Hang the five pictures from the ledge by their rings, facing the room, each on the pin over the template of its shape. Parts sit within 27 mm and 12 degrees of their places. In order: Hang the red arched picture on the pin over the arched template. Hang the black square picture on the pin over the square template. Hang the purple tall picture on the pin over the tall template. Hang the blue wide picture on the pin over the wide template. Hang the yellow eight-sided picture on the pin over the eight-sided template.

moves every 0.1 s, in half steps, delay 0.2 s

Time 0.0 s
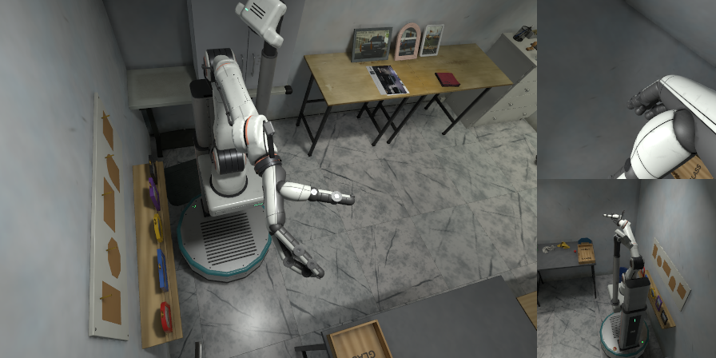C558 R552641306590500457459531414136t521485675i530648677m506649678r482650673l460647646e481665459

hold
R498500499 B501503500
B504513500
B507525500
B511537500
B513546500
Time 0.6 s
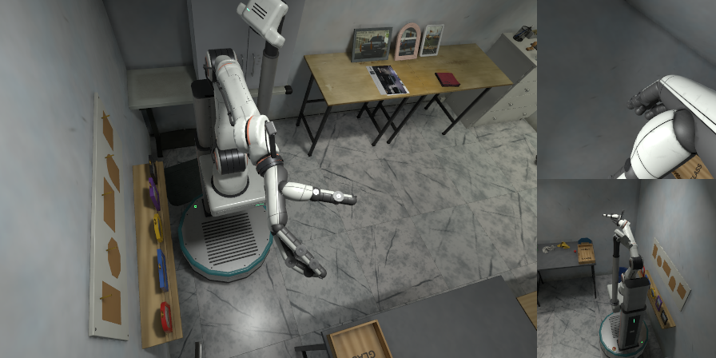C558 R557641306590499457459531414136t521485675i530648677m506649678r482650673l460647646e487665459

B516554499
B517558499
B517559500
B517559500
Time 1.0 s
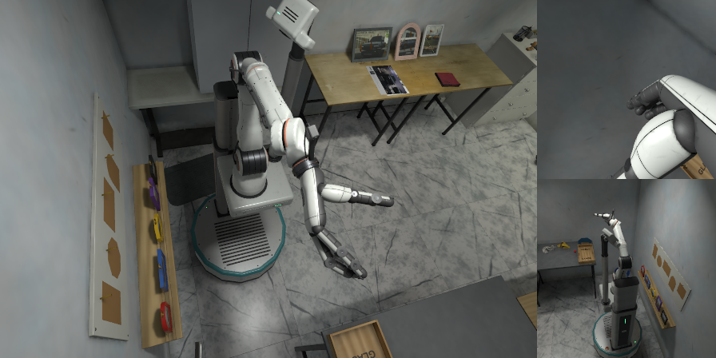C558 R581641306590500457459531414136t521485675i530648677m506649678r482650673l460647646e511665459

B516555500
B514549500
B512542500
B509530500
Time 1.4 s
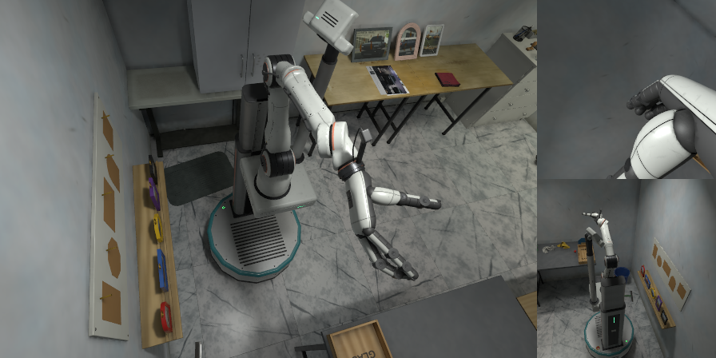C558 R607641306590500457459531414136t521485675i530648677m506649678r482650673l460647646e536665459

B506518500
hold
hold
hold
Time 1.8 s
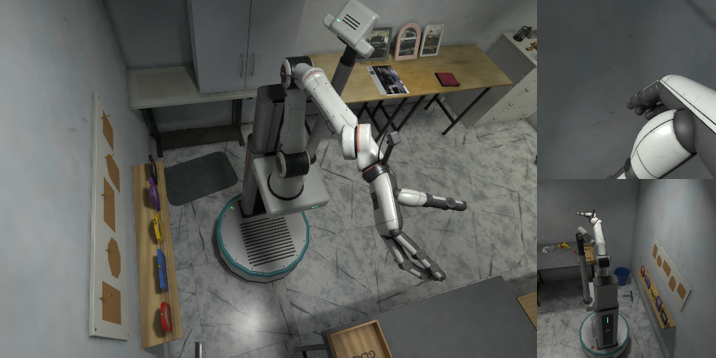C558 R617641306590500457459531414136t521485675i530648677m506649678r482650673l460647646e546665459

hold
hold
hold
hold
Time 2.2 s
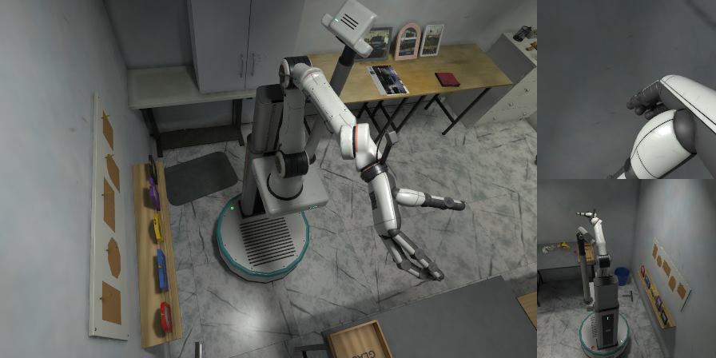C558 R616641306590500457459531414136t521485675i530648677m506649678r482650673l460647646e545665459

Ri500501500
Rt500494498i500508497m500503498r500501500
Rt496482492i500518491m500514492r500509495l500504498
Rt501471482i500529479m500521485r500520487l499510494
Rt503472479i500528474m500526479r500527479l498521484
Rt501483485i500518479m500523479r500524478l496528473
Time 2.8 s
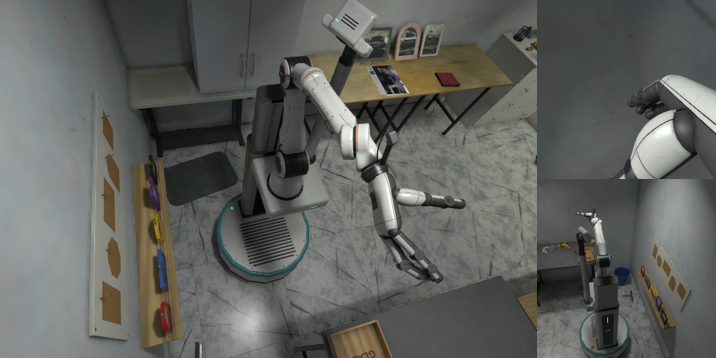C558 R616641306590500457459531414136t519471670i530661672m506659672r482656669l460649645e545665459

Rt499492491m500514487r500512487l497520479
Rt497497496m500506494r500508492
Rt500499497r500504496l499503495
R496502498t501503501i500496504m500495504r500497504l502496505
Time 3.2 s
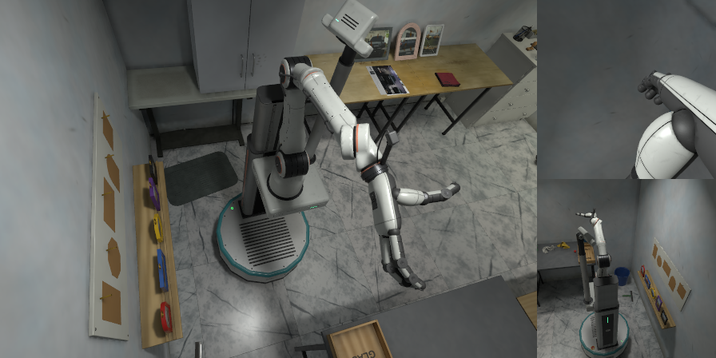C558 R616641306590500457459531414136t521448651i530684648m505685649r482682646l456678618e545665459

R488514492501504498500t501510506i500490510m500490510r500489511l503491511
R476528485503508495500t500511511i500487512m500488512r500488512l503488513
R460544477502512490500t500513511i500487511m500488511r500487511l502488512
R448558469503516488500t500512509i500488510m500488510r500488510l501488511
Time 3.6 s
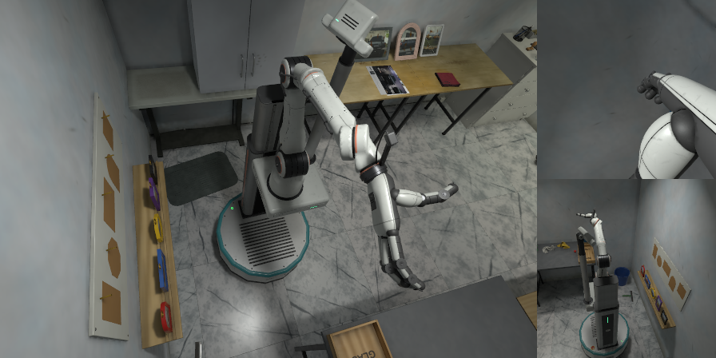C558 R614643305589499455457531415136t521454654i530678655m505678656r482677652l459671627e546665460

R441568466505520489500t500510506i500489509m500488510r500488509l500488510
R437572464506522487500i500489509m500488509r500489508l500487509
R436572466506522487500t500503502i500488508m500488508r500488508l500489507
R434576465508524488500t500502501i500487507m500487506r500489506l501490506
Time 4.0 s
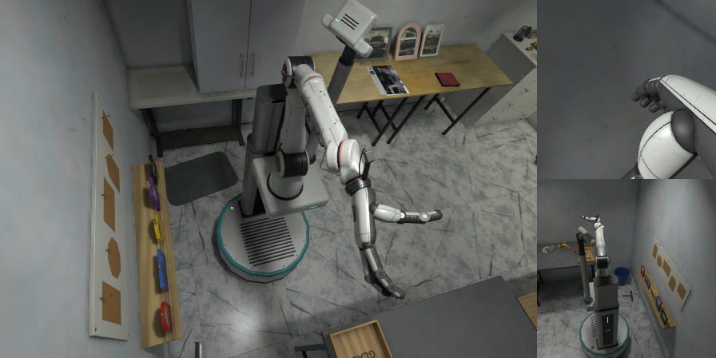C558 R603656298583493444450538422136t521469666i530662669m506662670r482662665l460654641e549666462

R434574465507524490500t500502502i500486506m500487504r500488504
R432576466507526490500t500506504i500488503m500489502r500489501l500499500
R433578469509526491500t500510506i500493501r500494500l500499501
R435578470509526491500t500511506m500497500r500497500
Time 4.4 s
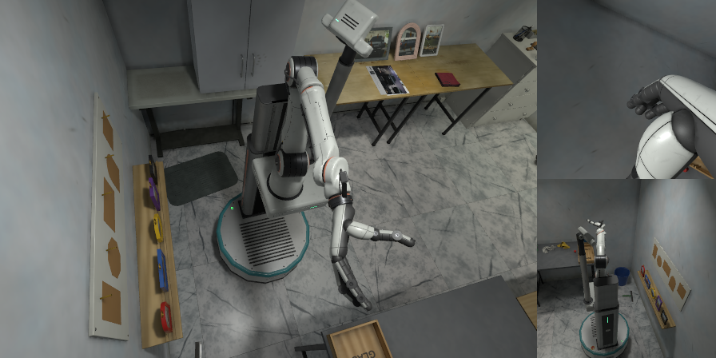C558 R588672290571489430441546433136t521473669i530645678m506645678r482646673l461642648e551665461

R430580470510526493500t500513505
R431578473510526493500t500503501
R433576473510526493500t500508502i500494501m500497500
R434578476511528496500t500505501i501500500m500499500l500505498
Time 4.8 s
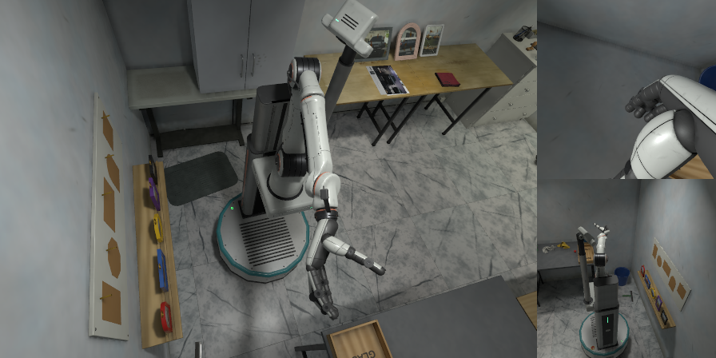C558 R573688284556490418433553448132t521487676i530641678m506641678r482642673l461641649e553662455

R433576478512528497500t500513503i500496501m500498500l500501500
R434576481514528498500t500501500i500503500m500502500l500498501
R435574483513528500500
R434574485513528500500i500503499
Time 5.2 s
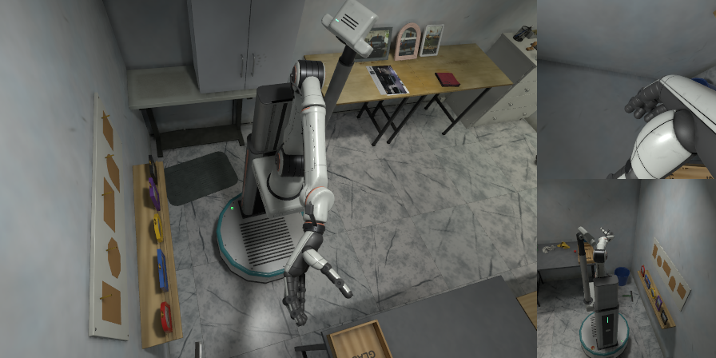C558 R558705279538496408426559467121t521496678i530637679m506639678r482641673l461643648e555659446

R435572488513528500500
R434572490514530502500
R434572490516530503500
R434572491518530504500
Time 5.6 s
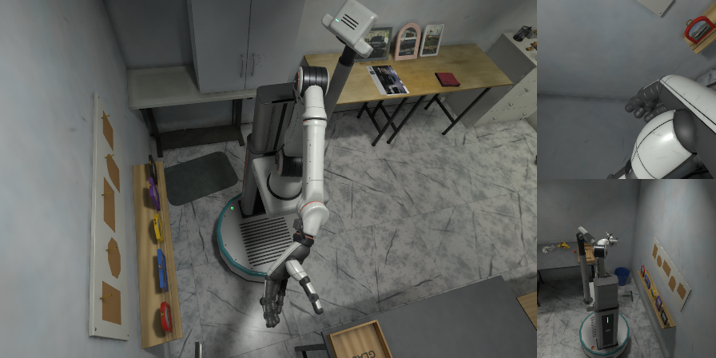C558 R542722276518505402422561489127t521492677i530640678m506641678r482641673l460641649e556656434

R434572494518530504500
R434572496517530506500
R433572498519530507500
R436568499519528507500
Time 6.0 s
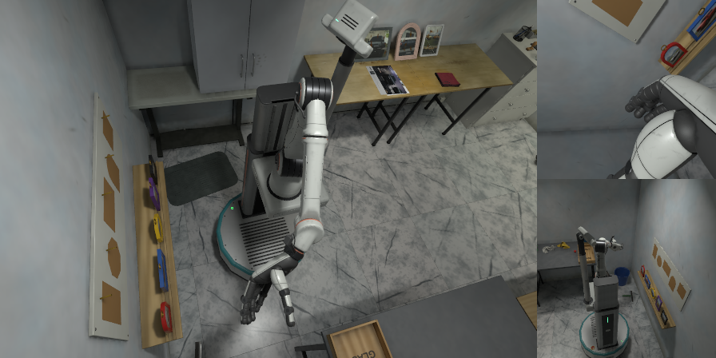C558 R526739275496519402420558514127t521492677i530641678m506641678r482641673l460641649e556655418

R436570499519528507500
R436570499521530507500
R435570503522530506500
R437572504522528506500
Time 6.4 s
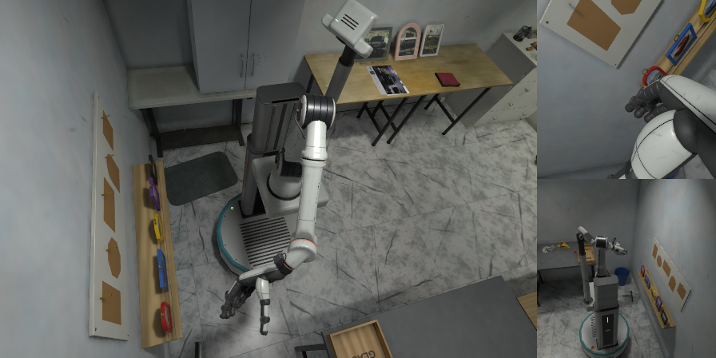C558 R510756275475532409422550539127t521492677i530641678m506641678r482641673l460641649e556658399

R437572504521528507500
R436572506521528507500
R438572506521528507500
R435574507521528507500
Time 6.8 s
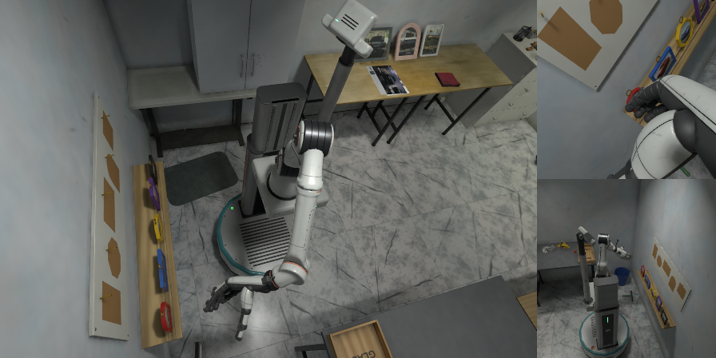C558 R495772277454544423431537562127t521492677i530641678m506641678r482641673l460641649e554666379

R437574508522528506500
R438574511522526506500
R437574513520526505500
R437576513518526504500
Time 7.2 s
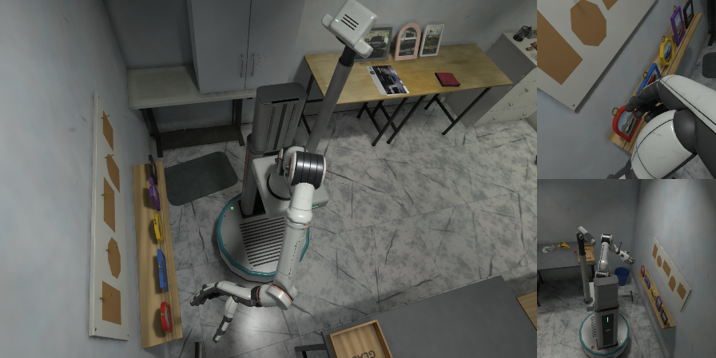C558 R480790280438553443445522581127t521492677i530641678m506641678r482641673l460641649e548680360

R438576515516524503500
R438572515514522502500
R441566517512520503500
R449558516510518502500
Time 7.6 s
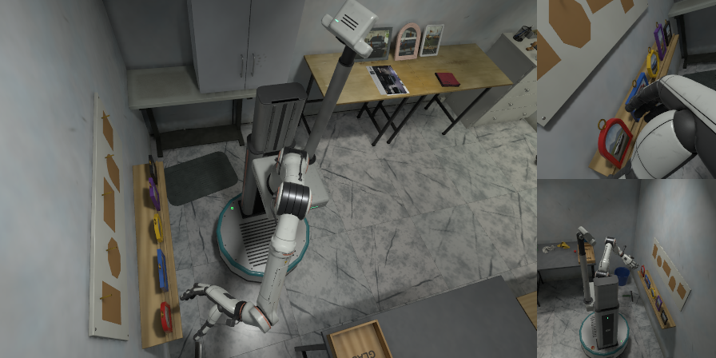C558 R465807284427558464461508592127t521492677i530641678m506641678r482641673l460641649e540698346

R463542514508514502500
R477524507504508500500
R489510504502502501500
hold
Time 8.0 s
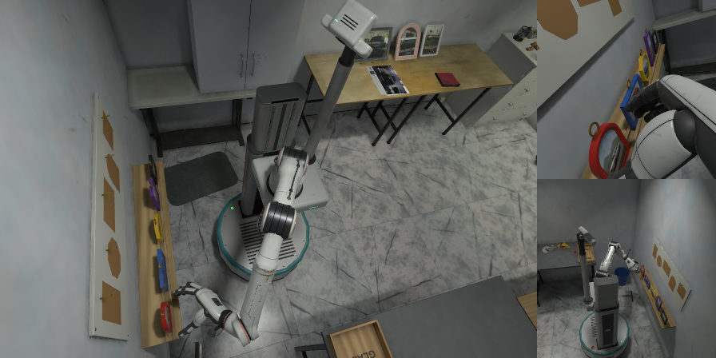C558 R455819288423560479474500597127t521492677i530641678m506641678r482641673l460641649e534712341

hold
hold
R501498503
hold
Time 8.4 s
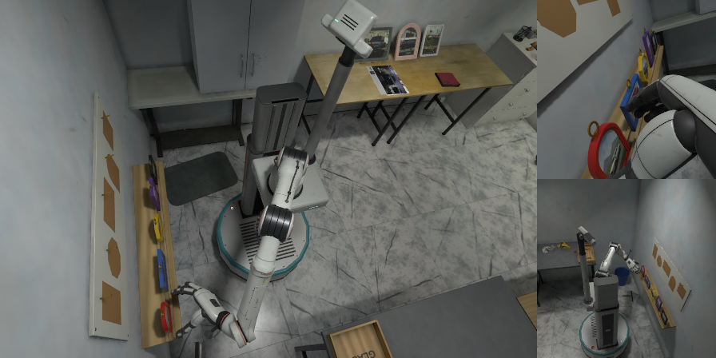C558 R454820288423560479474500597127t521492677i530641678m506641678r482641673l460641649e534713341

R499506502
R495520502
R487530500
R481534498498500499500
R476532495
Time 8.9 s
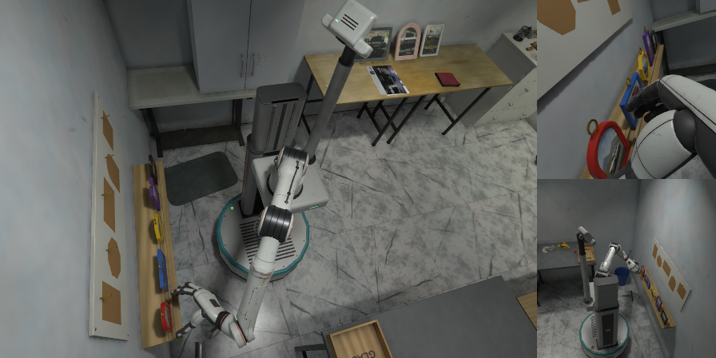C558 R453823288422560479474500597127t521492677i530641678m506641678r482641673l460641649e533716340

R471528496
R469522495
R472518494
R476516495
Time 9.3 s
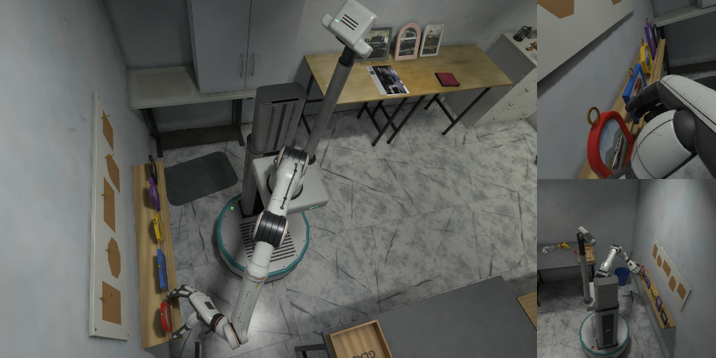C558 R447830286423560479474500597127t521492677i530641678m506641678r482641673l460641649e529724338

R479514497
R487508499
hold
hold
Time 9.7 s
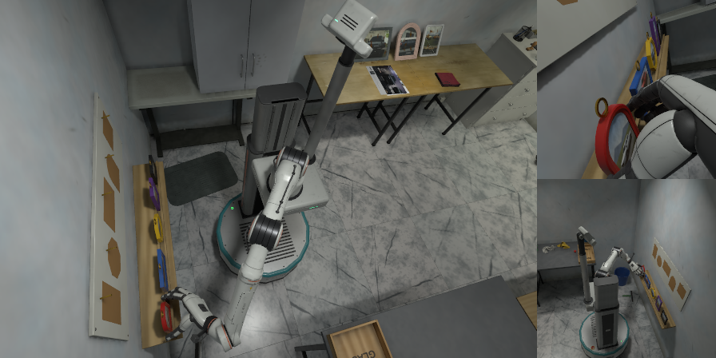C558 R441834285423560479474500597127t521492677i530641678m506641678r482641673l460641649e527729338

Ri500499500l500503499
Rt500506500i500493500m500494500r500494500l500499501
Rt500511500i500488500m500489500r500488500l500493503
Rt500511500i500488500m500488500r500488500l500491504
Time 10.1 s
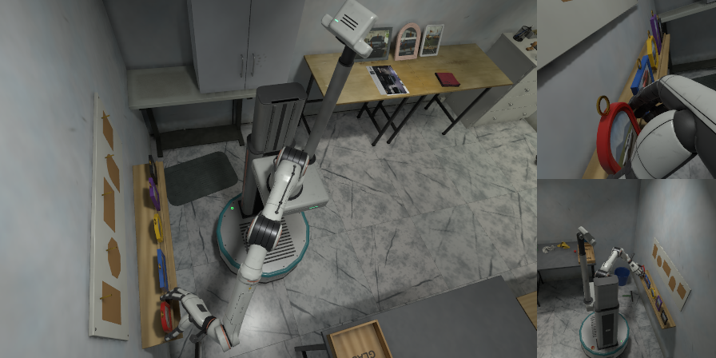C558 R441834285423560479474500597126t521492677i530639678m506641678r482641673l460643648e527729338

Rt500504500i500499500m500495500r500495500
Rt500499500i500499500m500501500r500496500l500494503
Rt501516501i500491501m500497500r500496500l501494503
Rt501532500i499483501m500492500
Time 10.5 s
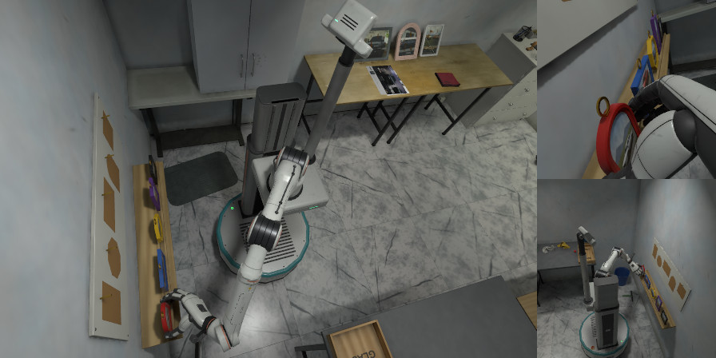C558 R441835285423560479474500597108t521501677i530631678m506630678r482629673l460633652e527729338

Rt502541497i499478500m500489499
Rm500488499
Ri500476500m500487499r500499500l499500500
hold
